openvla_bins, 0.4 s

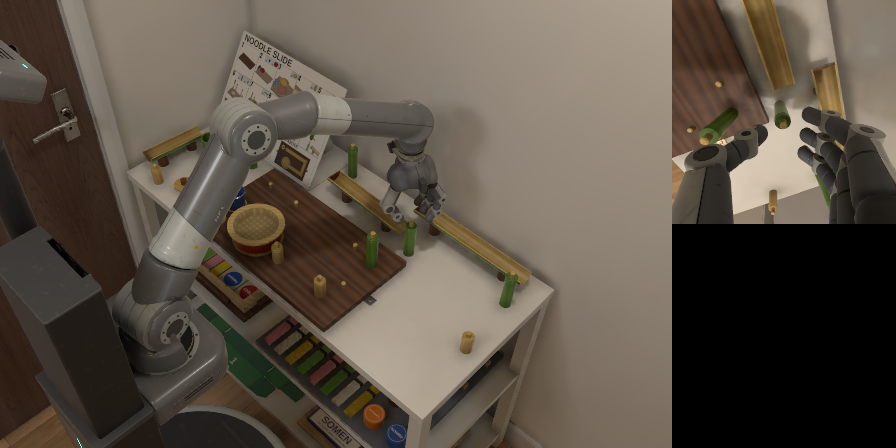R 182 -31 1740, 8 67 73, 92 -33 20, 43, tips 0 -34 176, 30 32 178, 0 32 178, -30 32 178. Base. Camera 1371, 0 -70 -71

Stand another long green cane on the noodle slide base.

128 135 135 128 128 128 71 128 128 128 128 128 128 128 128 128 128 128 128 128 128 128
